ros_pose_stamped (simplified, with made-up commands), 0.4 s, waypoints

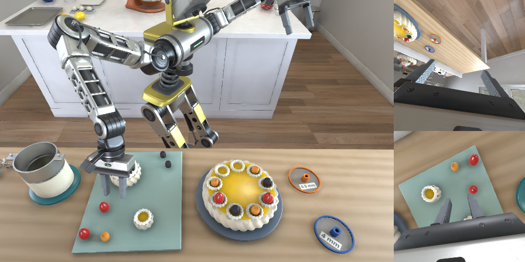R 217 -645 92, 14 -35 -93, -93 -36 0, 38. L 481 105 385, 56 -26 -79, 42 91 0, 110. Camera 599 -831 692, -36 62 -70, 86 51 1
right_pose: {position: {x: 0.2171, y: -0.6445, z: 0.0915}, orientation: {x: 0.810, y: -0.554, z: 0.158, w: 0.108}}
right_gripper: {position: 0.0381}
left_pose: {position: {x: 0.4805, y: 0.1049, z: 0.3850}, orientation: {x: 0.204, y: 0.923, z: -0.070, w: 0.320}}
left_gripper: {position: 0.1100}

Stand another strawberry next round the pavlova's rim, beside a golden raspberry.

right_pose: {position: {x: 0.1838, y: -0.6759, z: 0.0798}, orientation: {x: 0.786, y: -0.587, z: 0.152, w: 0.118}}
left_pose: {position: {x: 0.4807, y: 0.1049, z: 0.3849}, orientation: {x: 0.203, y: 0.923, z: -0.069, w: 0.320}}
